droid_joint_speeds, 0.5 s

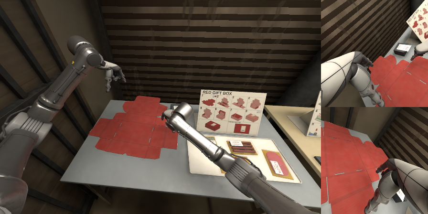R joints 37 16 -43 95 24 -72 23, 662 7 113, 1 0 -100, 83 56 1, 74, tips 9 -10 133, 17 112 134, 7 47 80, -11 43 71. L joints 49 49 -19 104 62 -92 21, 697 290 375, -6 -3 -100, -92 39 4, 73, tips 9 10 133, 17 -111 135, 7 -47 80, -11 -43 71. Torso joints 823. Base. Head 5 41. Camera 140 9 729, 75 6 -66, 8 -100 0

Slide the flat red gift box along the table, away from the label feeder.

[0.00, 0.00, 0.00, 0.00, 0.00, 0.00, 0.00, 0.29, 0.000, 0.000, 0.000, 0.000, 0.000, 0.000, 0.000, 0.000, 0.000, 0.000, 0.000, 0.000, -0.34, -0.51, 0.18, -0.70, -0.15, 0.44, -1.33, 0.29, 0.000, 0.000, 0.000, 0.000, 0.000, 0.000, 0.000, 0.000, 0.000, 0.000, 0.000, 0.000, 0.002, 0.000, 0.000, 0.000, 0.00, 0.00]
